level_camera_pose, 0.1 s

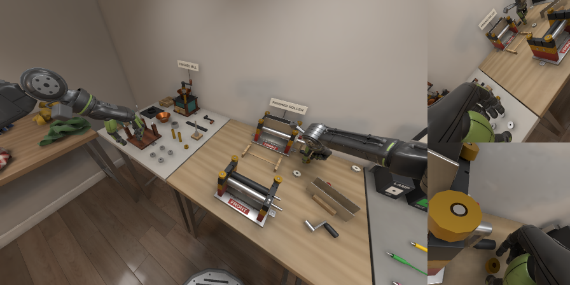R 446 525 461, 0 100 0, 90 0 43, 20, tips 15 22 124, 15 72 125, 6 43 74, -10 40 66, -22 39 59. L -272 318 367, 0 100 -1, -81 0 -58, 30, tips 15 -24 125, 21 -69 126, 4 -69 126, -13 -69 122, -27 -71 109. Base. Camera 550, 0 67 74, 100 0 0
R612631365500600500590500543020t500500500i500500500m500500500r500500500l500500500 L432580342500600499419500442030t500500500i500500500m500500500r500500500l500500500 B500500500

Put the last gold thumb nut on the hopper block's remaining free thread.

R611633365500600500590500543016t500503500i500496500r500500499 Li500499500r500501500
